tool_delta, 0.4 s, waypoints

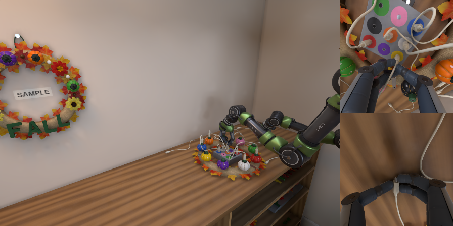R 650 630 1153, -2 100 4, 31 4 -95, 8, tips 0 -14 129, 12 10 130, -12 11 131. L 357 551 1031, 15 99 6, -83 9 55, 0, tips 0 4 143, 12 -9 145, -12 1 145. Base. Camera 630, -1 31 95, 100 3 0

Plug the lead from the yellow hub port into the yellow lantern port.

R500499504499500500492t500510495i500495497m500493497 L501501497501500500500t500477486i500521490m500516491 B500500500
